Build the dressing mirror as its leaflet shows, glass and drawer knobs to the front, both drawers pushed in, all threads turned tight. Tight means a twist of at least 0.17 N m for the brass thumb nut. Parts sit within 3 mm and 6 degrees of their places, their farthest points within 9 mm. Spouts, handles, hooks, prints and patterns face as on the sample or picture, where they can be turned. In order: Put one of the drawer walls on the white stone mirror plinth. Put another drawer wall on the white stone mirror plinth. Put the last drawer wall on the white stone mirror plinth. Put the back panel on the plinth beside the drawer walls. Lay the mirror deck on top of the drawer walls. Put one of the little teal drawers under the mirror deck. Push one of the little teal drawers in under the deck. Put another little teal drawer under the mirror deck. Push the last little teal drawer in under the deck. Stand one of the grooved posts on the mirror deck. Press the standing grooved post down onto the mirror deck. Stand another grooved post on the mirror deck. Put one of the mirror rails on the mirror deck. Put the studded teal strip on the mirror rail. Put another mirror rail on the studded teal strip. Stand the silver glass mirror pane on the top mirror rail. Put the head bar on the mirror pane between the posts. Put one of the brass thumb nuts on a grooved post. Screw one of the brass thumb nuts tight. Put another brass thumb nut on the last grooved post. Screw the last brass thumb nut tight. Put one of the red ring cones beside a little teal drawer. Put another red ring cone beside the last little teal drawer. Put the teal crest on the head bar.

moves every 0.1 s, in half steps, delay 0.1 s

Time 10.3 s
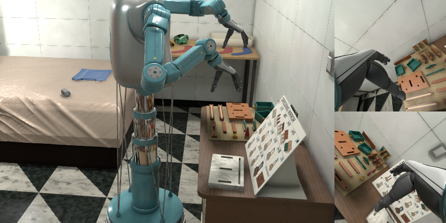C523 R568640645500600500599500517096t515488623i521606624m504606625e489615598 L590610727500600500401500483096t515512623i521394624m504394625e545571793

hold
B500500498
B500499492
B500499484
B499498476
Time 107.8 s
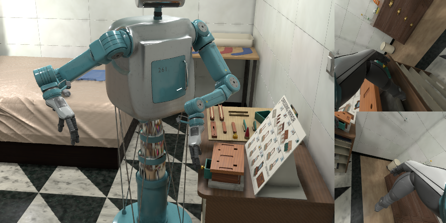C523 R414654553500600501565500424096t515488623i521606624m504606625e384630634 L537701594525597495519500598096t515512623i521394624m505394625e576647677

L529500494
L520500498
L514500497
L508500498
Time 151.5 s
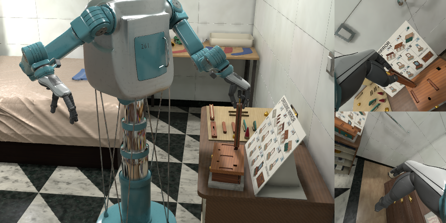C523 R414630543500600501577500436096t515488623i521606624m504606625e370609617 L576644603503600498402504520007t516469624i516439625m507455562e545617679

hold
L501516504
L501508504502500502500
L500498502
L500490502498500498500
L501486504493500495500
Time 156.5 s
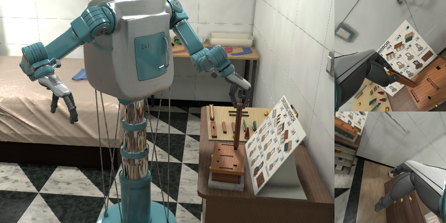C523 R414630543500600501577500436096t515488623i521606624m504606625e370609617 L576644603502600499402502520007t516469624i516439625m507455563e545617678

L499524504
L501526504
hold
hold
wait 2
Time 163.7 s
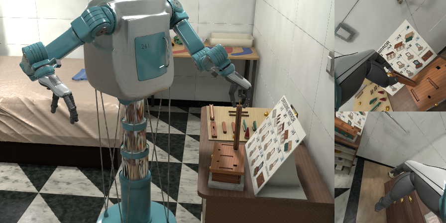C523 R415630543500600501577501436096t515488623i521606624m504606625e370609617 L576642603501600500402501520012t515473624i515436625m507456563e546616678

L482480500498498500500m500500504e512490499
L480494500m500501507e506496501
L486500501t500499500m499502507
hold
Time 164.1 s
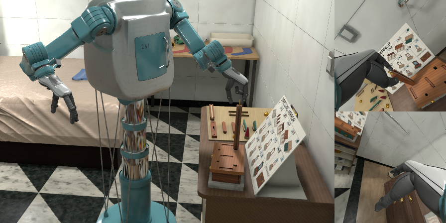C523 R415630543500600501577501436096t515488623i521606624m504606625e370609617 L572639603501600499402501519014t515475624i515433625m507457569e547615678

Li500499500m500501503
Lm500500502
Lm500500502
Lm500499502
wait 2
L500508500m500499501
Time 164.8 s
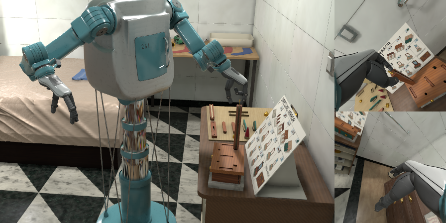C523 R415630543500600501577501436096t515488623i521606624m504606625e370609617 L572638603501600499402501519014t515474624i515432625m507457573e547615678

L500516502
L501522504502500502500
L501522504
L499530504
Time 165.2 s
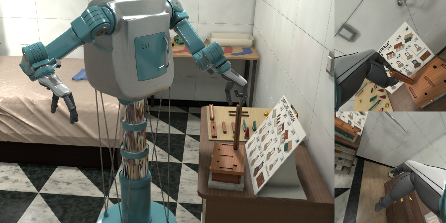C523 R414630543500600501577500436096t515488623i521606624m504606625e370609617 L572640603501600498402501519013t515474624i516434625m507457574e547615678

L499536504505500503500
L501538504
L499536506505500505500i499496502
L497538507
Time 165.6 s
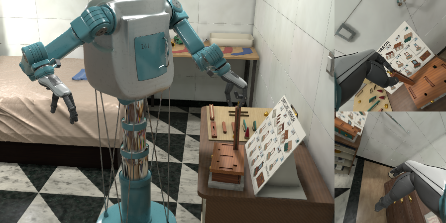C523 R414630543500600501577500436096t515488623i521606624m504606625e370609617 L572642603502600498402502519012t515474624i516437624m507457574e547616679

Li498493503
L498538509508498507500i498492503
Li498491503
L500538508i498490503
Li498490502
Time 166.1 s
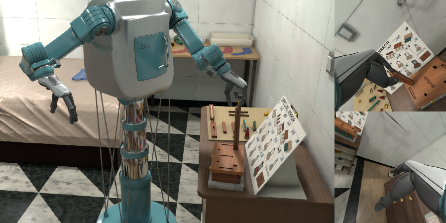C523 R414630543500600501577500436096t515488623i521606624m504606625e370609617 L572642603502600498402502519012t515474624i515436625m507457574e546616679

Li499491502
Li499493501
L500538508
L500532508506500507500
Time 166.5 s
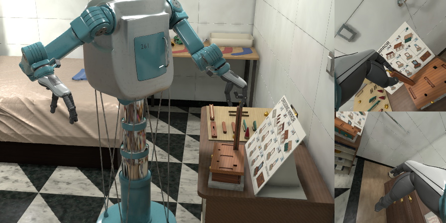C523 R414630543500600501577500436096t515488623i521606624m504606625e370609617 L572642603503600498402503519015t515474624i515431626m507457574e546616679

L501522506i499495501
L503512505
L503502503503500505500i500497501
L502496502
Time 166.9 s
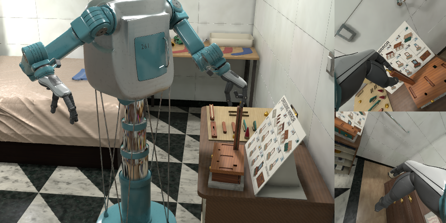C523 R414630543500600501577500436096t515488623i521606624m504606625e370610617 L572642603501600499402501519016t515474624i515429626m507457574e547616678

L504490499500498502500i500499500
L502490498i500502499
Li500504499
Li500504499
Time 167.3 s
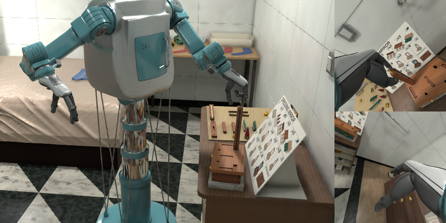C523 R415630543500600501577501436096t515488623i521606624m504606625e370609617 L572640603500600499402501519016t515474624i515429626m507457574e547615678

hold
Lt500503500i500498500
L500498500t500509500i500492500
Lt500509500i500491500
hold
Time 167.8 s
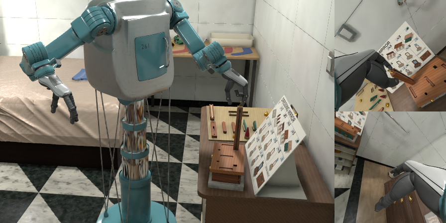C523 R415630543500600501577501436096t515488623i521606624m504606625e370609617 L572640603500600499402500519022t515479624i515427626m507457574e547615678

L500500500t500503500
L500486500
L500466502500502500500
L506448509500510500500e524484505
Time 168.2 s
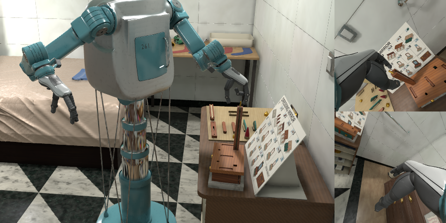C523 R415630543500600501577501436096t515488623i521606624m504606625e370609617 L572638603500600499402500519029t515483624i515423626m507457574e547615677

L513440524500520500500e537484521
L527450551500526500500e552492552
L539466577500530500500e557504582
L543486597500528500500e549514602
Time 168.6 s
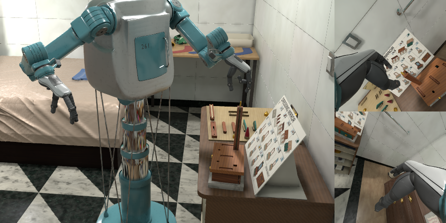C523 R415630543500600501577501436096t515488623i521606624m504606625e370609617 L578626613501600499407501536029t515483624i515423626m507457574e557612687

L541502604500524500500e536518611
L537514605500520500500
L535520605502518502500
L531524606502514502500
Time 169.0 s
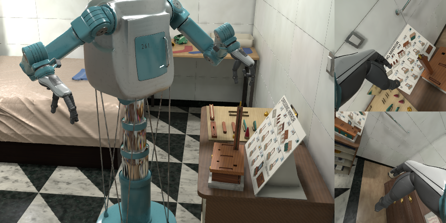C523 R415630543500600501577500436096t515488623i521606624m504606625e370609617 L585627632501600498413501549029t515483624i515423626m507457574e562615706

L527528605500512500500
L521532606500508500500
L519534604502506500500
L517536605
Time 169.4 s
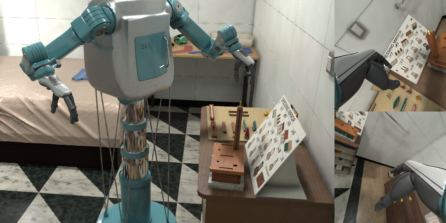C523 R415630543500600501577500436096t515488623i521606624m504606625e370609617 L590633655500600499417501556029t515483624i515423626m507457574e562617732

L513540606
L508540605
L506542603500498502500
L504542602500496502500
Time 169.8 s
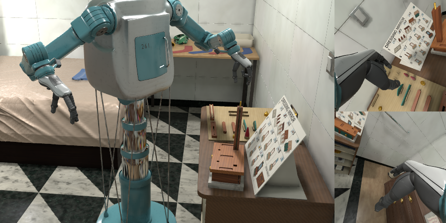C523 R415630543500600501577500436096t515488623i521606624m504606625e370609617 L592641677501600499418501557029t515483624i515423626m507457574e554610758

L499544600500494500500
L495546599500494500500
L493548602502492500500
L489550603502490500500
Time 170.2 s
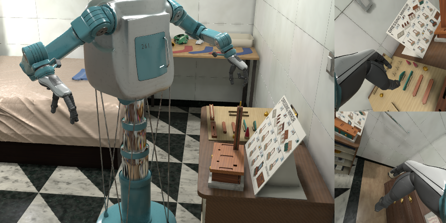C523 R415630543500600501577500436096t515488623i521606624m504606625e370609617 L592652701500600498415501553029t515483624i515422626m507457574e538598780

L487552603502488502500
L486552603502486502500
L483552600502486500500e410506519
L478554599502484500500e406516508
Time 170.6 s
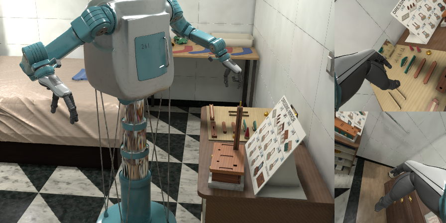C523 R415630543500600501577500436096t515488623i521606624m504606625e370609617 L589663723500600499411501545029t515483624i515422626m507457574e519598787

L476556597502484500500e400532493
L471556594500482500500e407530485
L470558590500482500500e424514490
L466560589502480500500
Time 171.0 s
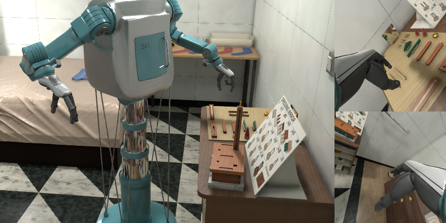C523 R415630543500600501577500436096t515488623i521606624m504606625e370609617 L583673740500600499406501535029t515483624i515422626m507457574e504602785

L464560588502478500500
L461562584500478500500
L460564578500476500500
L465562565500478500500
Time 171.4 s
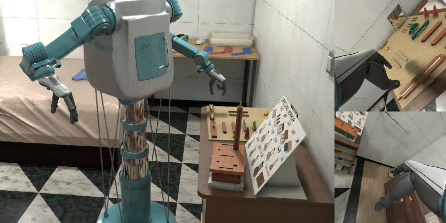C523 R415630543500600501577501436096t515488623i521606624m504606625e370609617 L576686759500600499402501520029t515483624i515422626m507457574e493603784

L469558548500480500500
L481546527
L493534508502496502500
L502518500
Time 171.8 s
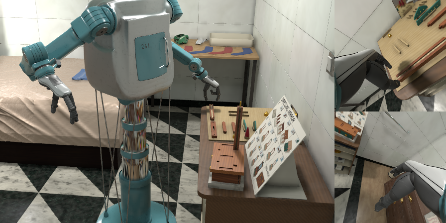C523 R415630543500600501577501436096t515488623i521606624m504606625e370609617 L570697767501600499400501509029t515483624i515423626m507457574e488607780

hold
hold
hold
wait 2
L500516500t500497500i500503500
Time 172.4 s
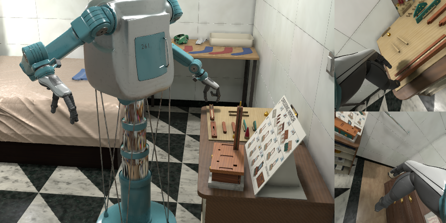C523 R415630543500600501577501436096t515488623i521606624m504606625e370609617 L570699767500600500400500508029t515483624i515422626m507457574e488608779

L498532502t500491500i500508500
L498534502t500487500i500513500
L500530500498498498500t500488500i501513500
L500520500t500490500i500507500
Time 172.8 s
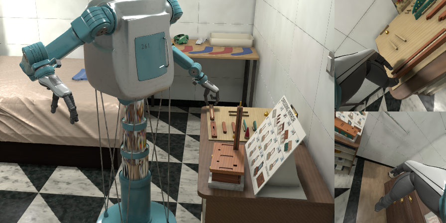C523 R415630543500600501577501436096t515488623i521606624m504606625e370609617 L570705768500600499400500508011t515472625i515434626m507457574e491611777

L498512500500500500500t500496500i501506500
L500506500t500499499i500505499
L500506500t500495498i501510497m500500498
Lt501489496i502513495m500500497
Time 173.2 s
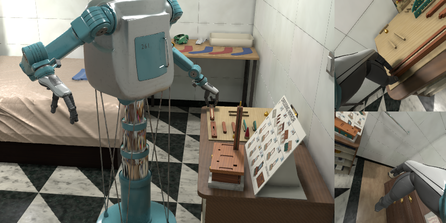C523 R415630543500600501577501436096t515488623i521606624m504606625e370609617 L570707768501600499400501508009t515471625i515437626m507457574e492612777

L498504500m500500497
L498502500m500500497
Lm500500497
Lm500500497
Lm500500497
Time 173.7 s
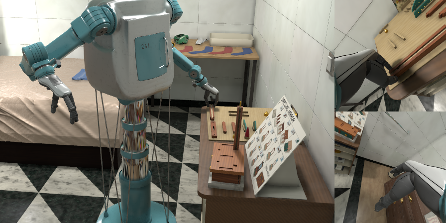C523 R415630543500600501577501436096t515488623i521606624m504606625e370609617 L570707768501600499400501508008t515470624i516438625m507456569e492612777

hold
L500502500m500500497
hold
Lm500500497
L500500500
L500486498
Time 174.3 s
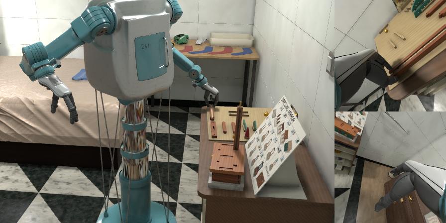C523 R415630543500600501577501436096t515488623i521606624m504606625e370609617 L570707768500600499400501508008t515470624i516438625m507456565e492612777

L499466496m500499499
L500438490
L498418482
L498406474
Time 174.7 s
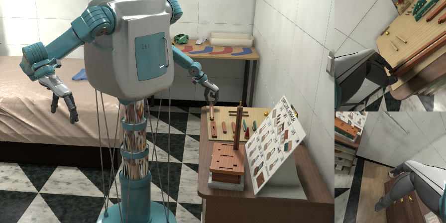C523 R415630543500600501577501436096t515488623i521606624m504606625e370609617 L570700767500600500400500508008t515470624i516438625m507455563e488610778

L497402468
L496400462e459488490
L497400460e457512472
L497402458e464524465
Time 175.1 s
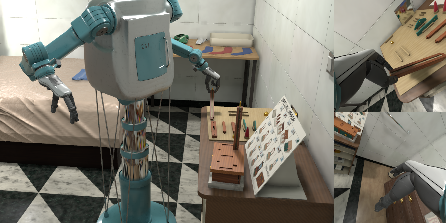C523 R415630543500600501577501436096t515488623i521606624m504606625e370609617 L569679760500600500400500508008t515470624i516438625m507455563e480605778

L495406458e483514477
L497422466
L498442472498504500500
L498460474498518500500e507486515
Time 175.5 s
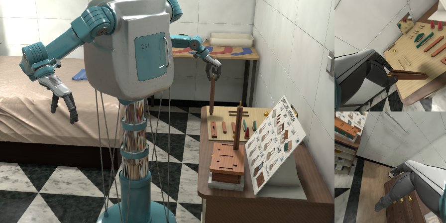C523 R415630543500600501577501436096t515488623i521606624m504606625e370609617 L568660752501600500400501508008t515470624i516438625m507455563e474607773

L498470474496532499500e509488512
L497480466496540499500e510498506
L493488460496544499500e510510500
L492494455494546499500e513520493
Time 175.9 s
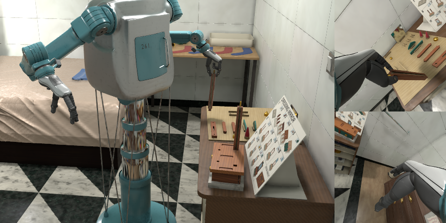C523 R415630543500600501577501436096t515488623i521606624m504606625e370609617 L568653744501600497405501531008t515470624i516438625m507455563e477606776

L492498453494546499500e516526488
L490500453494544499500e517530484
L487502452494544499500e520534481
L486502452494546499500e525532484
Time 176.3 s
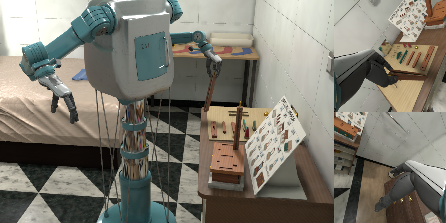C523 R415630543500600501577501436096t515488623i521606624m504606625e370609617 L566652734500600493420504560008t515470624i516438625m507455563e480612772

L486502452494546499500e531516500
L486504452494546499500
L485504450494546499500
L485504450494546499500
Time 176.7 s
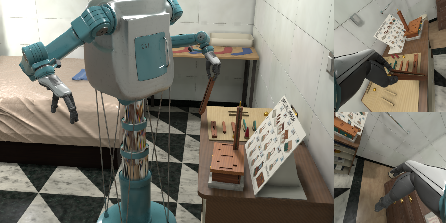C523 R415630543500600501577501436096t515488623i521606624m504606625e370609617 L562653724498599489445508583008t515470624i516438625m507455563e487614774

L483504450494546499500
L483506450494546499500
L483504448494544499500
L483502448494544499500
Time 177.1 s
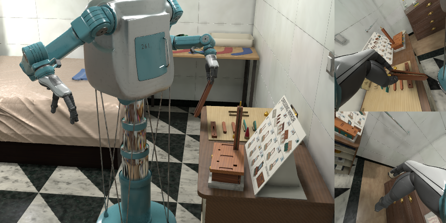C523 R415630543500600501577501436096t515488623i521606624m504606625e370609617 L559654714495599487473512595008t515470624i516438625m507455563e495615776

L485502448494544499500
L485502448494546499500
L485500448494546499500
L487496448494546499500e571514480
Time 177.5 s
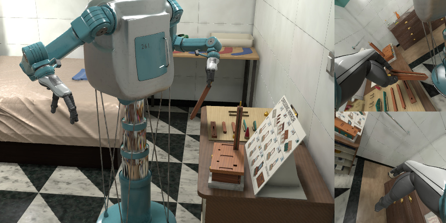C523 R415630543500600501577501436096t515488623i521606624m504606625e370609617 L556655703491598485505516599008t515470624i516438625m507455563e508616776

L489492447494544499500
L493488450494542499500
L499484457496538499500
L502484473496526501500
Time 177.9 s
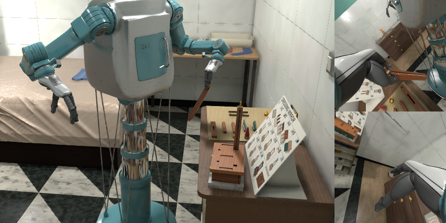C523 R415630543500600501577501436096t515488623i521606624m504606625e370609617 L553653692487598484537520591008t515470624i516438625m507455563e524618771

L505488487498516500500
L503494495498508500500t502488497i501511497
hold
hold
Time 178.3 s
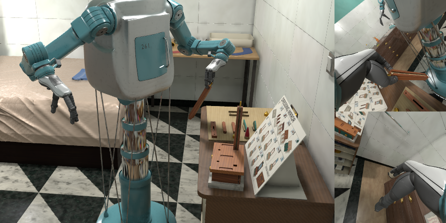C523 R415630543500600501577501436096t515488623i521606624m504606625e370609617 L554651688485598485550521584008t515470624i515438625m507455563e532618768

hold
R500498500 L500498500
R500490500e500492500 L500490500e507482505
R500474500e502476500 L500474500e513456512
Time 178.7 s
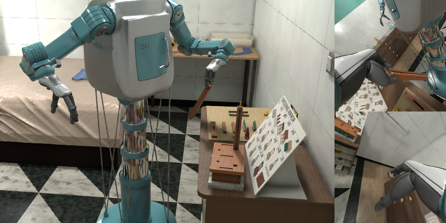C523 R415630543500600501577501436096t515488623i521606624m504606625e370609617 L554651688484598484550521584008t516470624i515438625m507455563e532618768

R500458500e500462498 L500458500e515438513
R500450500e499458496 L500448500e515436513
R500450500e499458494 L500448500e515438511
R500456500e500460498 L500456500e510444508
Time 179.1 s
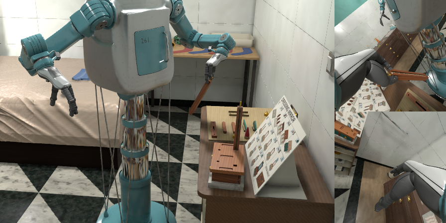C523 R415622543500600501577500436096t515488623i521606624m504606625e370603616 L554642688485598484550521584008t516470624i515438625m507455563e535607770

R500466500e502462502 L500466500e505448505
R500482500e503474503 L500482500e505462503
Le503482503
hold
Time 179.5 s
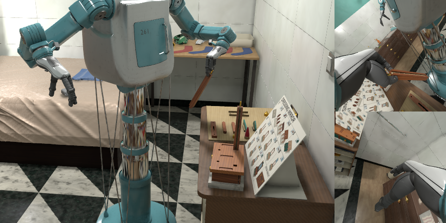C523 R415615543500600501577501436096t515488623i521606624m504606625e370595616 L554635688485598484550521584008t516470624i515438625m507455563e537596772

hold
hold
hold
B503499496
